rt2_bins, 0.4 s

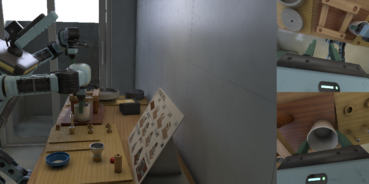R 434 92 886, -2 -1 -100, 0 -100 1, 83. L 371 316 1080, 0 1 -100, -2 -100 -1, 44. Base. Camera 561 -1394 1358, 12 96 -24, 99 -12 3

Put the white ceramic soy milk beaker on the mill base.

0 128 128 127 128 128 128 85 128 128 128 128 128 128 153 128 128 128
